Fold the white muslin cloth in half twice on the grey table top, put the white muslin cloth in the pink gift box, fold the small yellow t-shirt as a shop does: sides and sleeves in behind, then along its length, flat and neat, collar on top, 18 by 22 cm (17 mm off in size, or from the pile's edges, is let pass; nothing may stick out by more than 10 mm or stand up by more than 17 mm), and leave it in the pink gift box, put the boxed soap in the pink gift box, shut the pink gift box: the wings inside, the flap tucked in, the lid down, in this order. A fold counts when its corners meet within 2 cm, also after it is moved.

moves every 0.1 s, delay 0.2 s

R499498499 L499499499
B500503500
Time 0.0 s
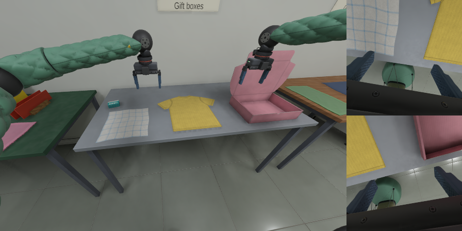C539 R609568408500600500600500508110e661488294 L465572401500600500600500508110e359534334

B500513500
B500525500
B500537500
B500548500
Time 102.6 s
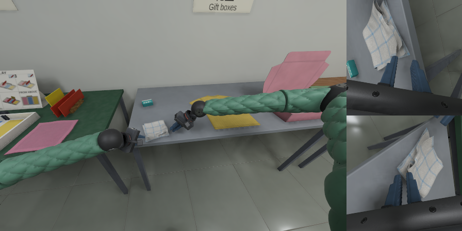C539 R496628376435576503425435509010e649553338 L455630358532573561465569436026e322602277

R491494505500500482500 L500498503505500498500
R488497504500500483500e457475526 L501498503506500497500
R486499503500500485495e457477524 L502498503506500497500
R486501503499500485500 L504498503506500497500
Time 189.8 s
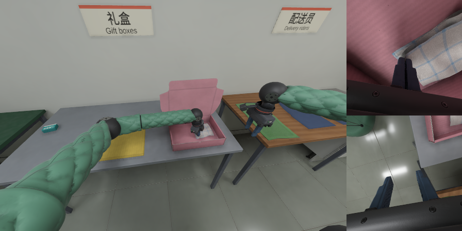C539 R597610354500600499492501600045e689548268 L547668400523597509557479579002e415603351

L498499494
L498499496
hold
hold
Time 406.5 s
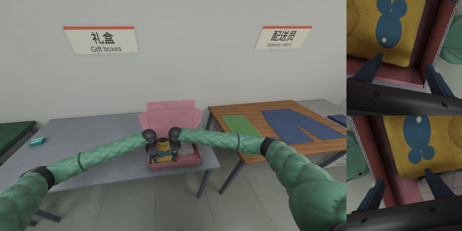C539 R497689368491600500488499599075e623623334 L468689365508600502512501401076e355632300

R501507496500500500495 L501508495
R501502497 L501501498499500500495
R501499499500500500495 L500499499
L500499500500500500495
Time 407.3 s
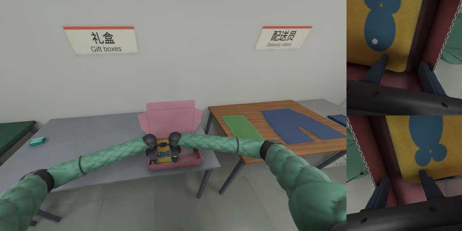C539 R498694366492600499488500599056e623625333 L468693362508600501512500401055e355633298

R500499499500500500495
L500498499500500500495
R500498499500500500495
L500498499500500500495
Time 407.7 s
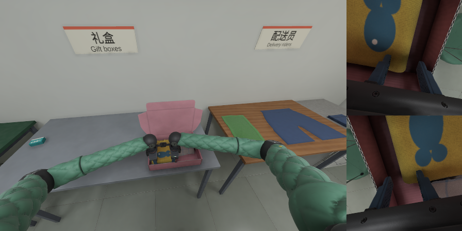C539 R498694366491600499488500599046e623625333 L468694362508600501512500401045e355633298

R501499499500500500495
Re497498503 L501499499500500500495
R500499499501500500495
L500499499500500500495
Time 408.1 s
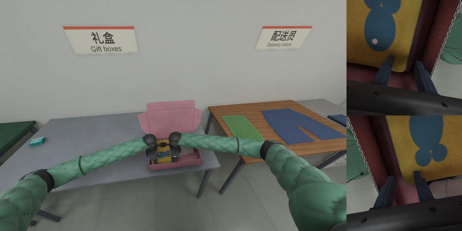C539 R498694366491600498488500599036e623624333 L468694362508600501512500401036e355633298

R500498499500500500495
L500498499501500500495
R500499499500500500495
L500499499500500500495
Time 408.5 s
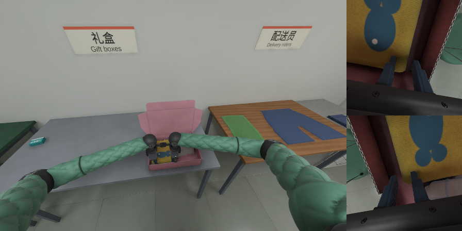C539 R498694366491600499488500599026e623624333 L468694362508600501512500401025e355633298

R500499499500500500495
L501499499500500500495
R501498499500500500495
L500499499500500500495
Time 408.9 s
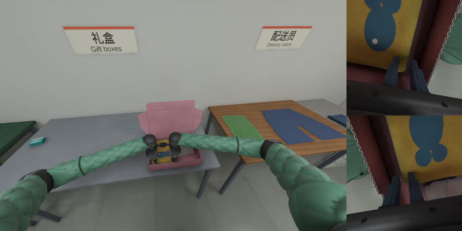C539 R498694366491600499488500599016e623624333 L468694362508600501512500401015e355633298

R500499499500500500497
R500499499 L500498499500500500497
R500499499500500500497
R501499499500500500494 L501499499500500500495
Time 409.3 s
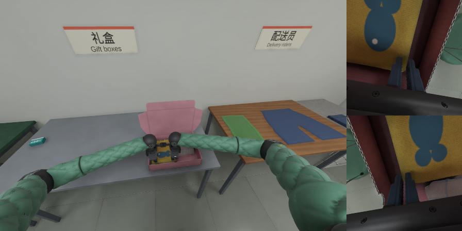C539 R498694366491600499488500599006e623624333 L468694362509600501512500401005e355633298

R500501499 L500502499
R500505499 L500505499
R499507499 L500507499500499500500
R499507499500499500500 L500507498
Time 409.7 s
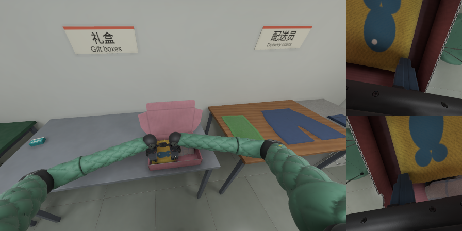C539 R498695366491600499488500599000e623625333 L468695362509600501512500401000e355634298

R500507499 L500508498
R500507499 L500507499
R500505500 L500504499
hold
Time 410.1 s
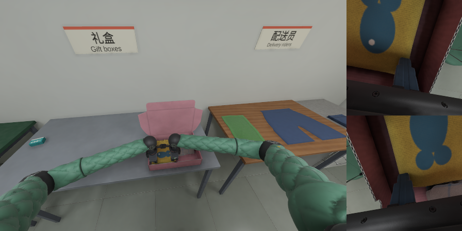C539 R497699366491600498487501599000e622626333 L468699362509600501513500401000e355635297

L500499499
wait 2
L500499500
R500499501 L500499501
R500499502 L500499502
R500499502 L500499503
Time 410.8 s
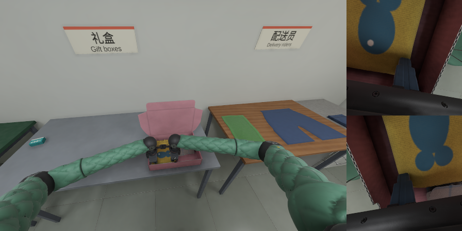C539 R497699366491600498487500599000e622626333 L468699362509600501513500401000e355635297

R500499502 L500499502
R500499502 L500499502
R500499502 L500499502
R500499502 L500499502
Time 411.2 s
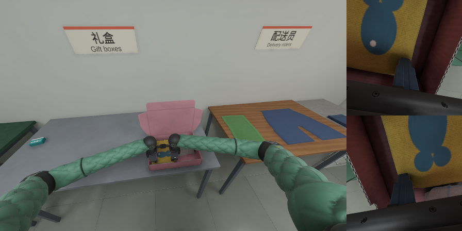C539 R497699368491600498487500599000e622626333 L468699363509600501513500401000e356635297

R500499502 L500499502
R500499501 L500499502
R500499501
R500499500
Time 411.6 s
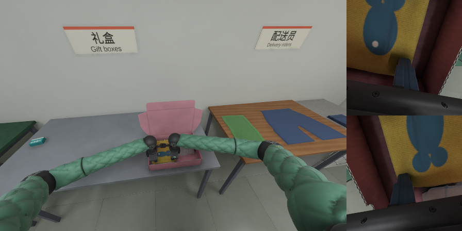C539 R497699369491600498487500599000e621626333 L467699365509600501513500401000e356635298

hold
hold
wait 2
R500491499501500500500 L501491499501499500500
R500483500503500500500 L500482500503499501500
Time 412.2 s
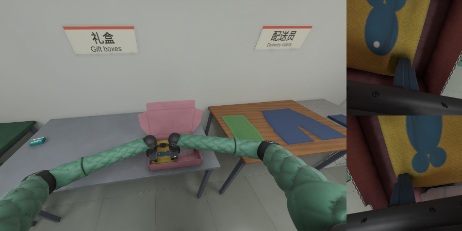C539 R497699369491600498487500599000e621626333 L467699365509600501513500401000e356635298

R500477504506500501500 L499477504506500501500
R500478509508499501500 L498478509508500501500
R500482519509500501500 L496483519509500501500
R500488529510500501500 L493488528510500501500
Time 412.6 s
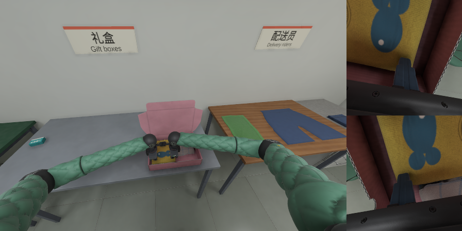C539 R497693370491599504487495599000e623623334 L467693366508599507513506401000e354632298

R500493535510500502500e496493507 L491492533510500501500
R499495536509500502500 L491495534509500502500
R499497534509500501500 L492497534509500502500
R499499533510500501500 L493499533509500501500
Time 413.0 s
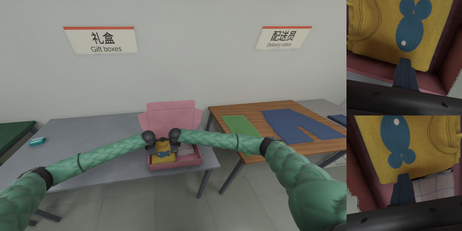C539 R497689383489598518487481597000e623620337 L464689379506598520513519403000e354630301

R499502534510500501500 L493502534509500501500
R499504533509500501500 L493505532509500501500
R498508530509500501500 L494508529509500501500
R498511525509500501500 L495512525509500501500
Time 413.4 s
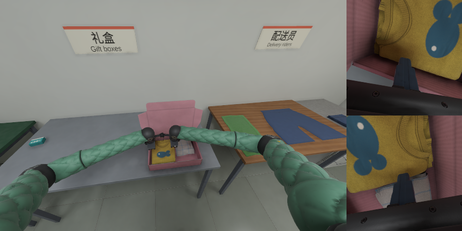C539 R496689397487595530487468594000e620620338 L461689393504595532513531406000e356630303

R499513516506500501500 L498513516506500501500e507504504
R500511507 L499511506
R500506501 L500505501
hold
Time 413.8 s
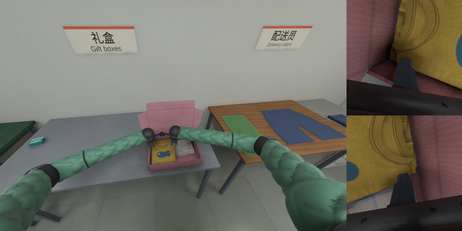C539 R495694406486591539488460591000e618622337 L459694401503591540512540409000e357631303

L501498499501500500500
L500498499
hold
L500499499
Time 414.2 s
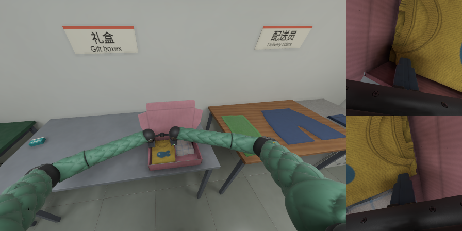C539 R495696407486591539488459591000e618623337 L459696402503591541512541410000e357631303

R500501499 L501501499
R500504498 L503503499
R499505498 L504504499
R499505499 L503504499
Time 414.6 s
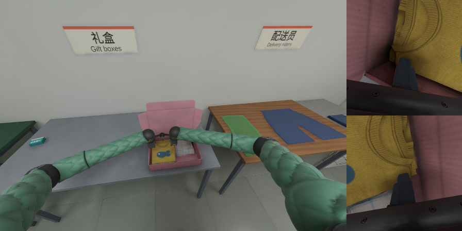C539 R495696407486591539488459591000e618624337 L459696402503591541512541410000e358632303

R499504499 L502504500
R500505498e495501502 L503505500
R500505498 L503505499
R499504499 L503504498
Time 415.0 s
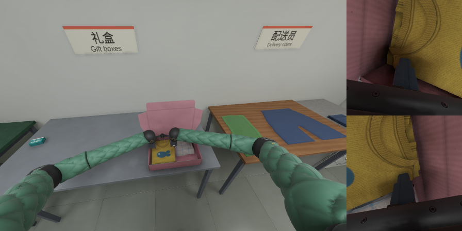C539 R495699407486591539488459591000e617625337 L460699402503591542512541410000e359633303

hold
L502500499
L501499499
hold
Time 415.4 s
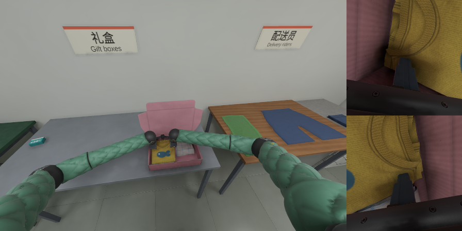C539 R494701406486591539488459591000e616625337 L461700402503591542512541410000e360634303

hold
L500499500
R500499500
R500499501 L500499501
R500499501
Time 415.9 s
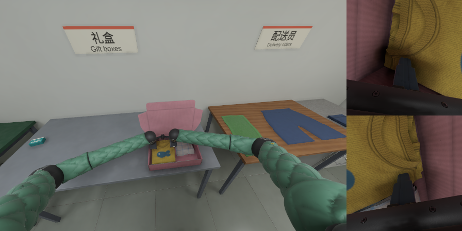C539 R494701407486591539488459591000e616625337 L461701402503591542512541410000e360634303

R500499501 L500499501
R500499501 L500499501
R500499501 L500499501
R500499501 L500499501
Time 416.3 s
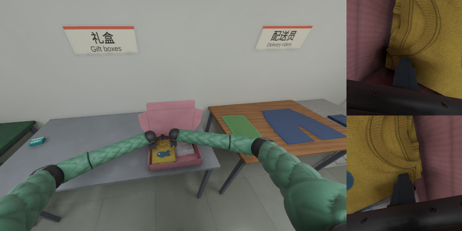C539 R494701407486591539488459591000e616625337 L461701403503591541512541410000e360634303

hold
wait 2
R501499500 L500499500
R500499501 L500499501
R500499501 L501498502
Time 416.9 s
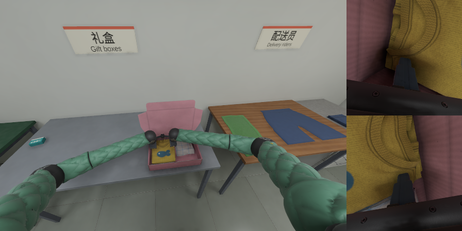C539 R494701408486591539488459591000e616625337 L461701404503591541512541410000e360634304

R500499501
R500499502 L500499501
L499499501
R500499501 L500498502
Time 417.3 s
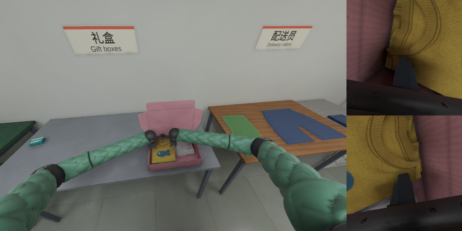C539 R494701409486591539488459591000e615625338 L461701404503591541512541410000e361633304

R501499501 L500498502
hold
hold
hold
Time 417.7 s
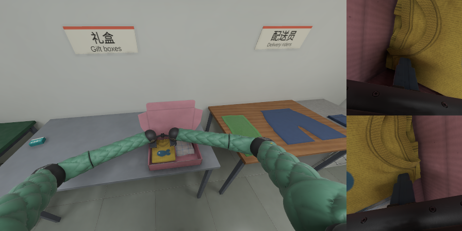C539 R494701410486591539488459591000e615625338 L461701405503591541512541410000e361633304

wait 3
R500499500 L500499500
R500499501501500500500 L500499501501500500500
R500498502
R500499502502500500500 L500499501501500500500
L500498502502500500500
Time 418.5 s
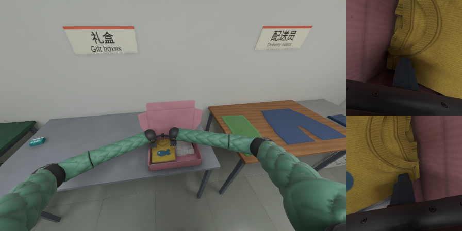C539 R494701410486591540488459590000e615625338 L461701406503591542512541410000e361633304

R500499500
R500498501501500501500 L500499500
hold
hold
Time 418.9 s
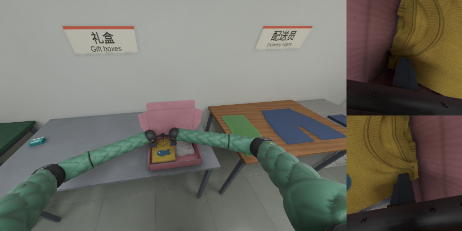C539 R494701411486590541488457590000e615625338 L461701407503590544512543411000e361634304

hold
R500499499
R500496498499500500500 L501496499
R500491497 L501490498499500500500
R501484496497500499510 L501484496497500500510
R501481493496500499507 L501481492495500500507
